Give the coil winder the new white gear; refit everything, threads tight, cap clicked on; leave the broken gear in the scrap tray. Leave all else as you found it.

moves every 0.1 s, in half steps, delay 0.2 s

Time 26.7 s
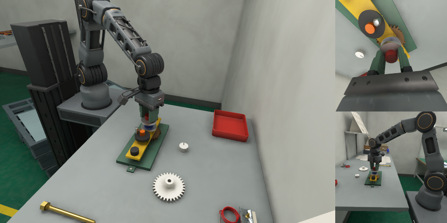C531 R488592390500600500440500580034e434508443

R500500500500610500500
R500500500500610500500
R500500500500610500500
R500500500500608500500
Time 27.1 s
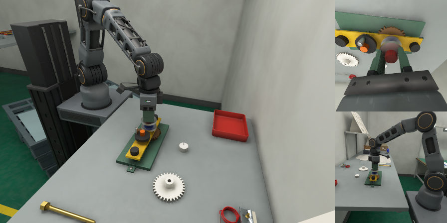C531 R488592389500600500519500598034e434508444

R500500500500610500500
R500500500500610500500
R500500500500608500500
R500500500499608502500
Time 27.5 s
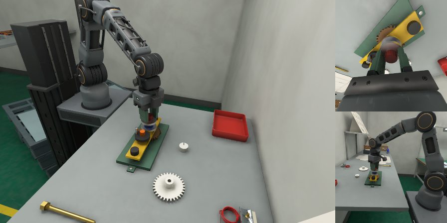C531 R488592390500600500586500552034e434508444

R500500500499610502500
R500500500498610499500
R500500500498610499500
R500500500500608500500
